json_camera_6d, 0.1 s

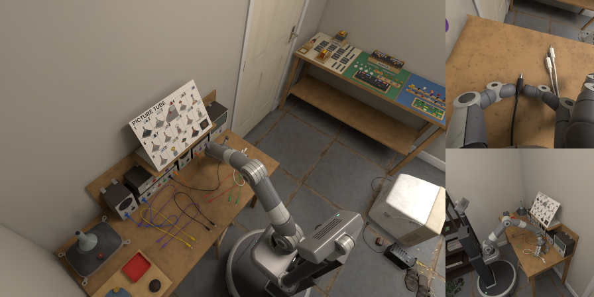R 45 26 1784, 38 7 92, 83 41 -37, 13, tips 0 -20 158, 30 125 157, 0 16 160, -30 124 158. Camera 1460, 7 -59 -81
{"arm": {"position": [0.045, 0.026, 1.784], "rotation": [0.406, -0.908, -0.098, 0.831, 0.412, -0.374], "gripper": 0.013, "thumb": [0.000, -0.020, 0.158], "index": [0.030, 0.125, 0.157], "middle": [0.000, 0.016, 0.160], "ring": [-0.030, 0.124, 0.158]}}

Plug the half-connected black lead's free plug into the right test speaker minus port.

{"arm": {"position": [0.045, 0.029, 1.787], "rotation": [0.406, -0.908, -0.100, 0.832, 0.413, -0.370], "gripper": 0.006, "thumb": [0.000, -0.017, 0.158], "index": [0.030, 0.125, 0.157], "middle": [0.000, 0.011, 0.160], "ring": [-0.030, 0.125, 0.157]}}
